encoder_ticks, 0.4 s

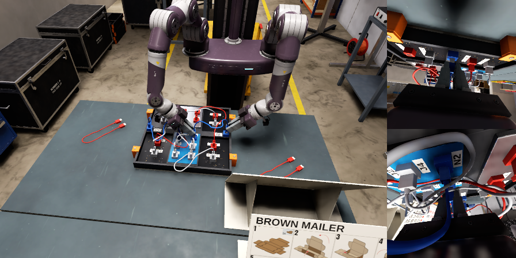R joints 20 44 34 85 -125 -48 22, 425 -179 95, 1 65 -76, -100 2 0, 14. L joints -7 51 20 106 -87 -45 4, 390 -9 94, -1 -71 -71, 100 -3 1, 14. Torso joints 777. Base. Camera 1188 -114 837, -72 -5 -69, -7 100 0
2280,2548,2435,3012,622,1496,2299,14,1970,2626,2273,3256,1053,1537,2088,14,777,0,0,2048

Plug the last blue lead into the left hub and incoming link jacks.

2276,2550,2439,3011,626,1506,2296,1,1973,2628,2274,3258,1049,1538,2086,0,776,0,0,2048
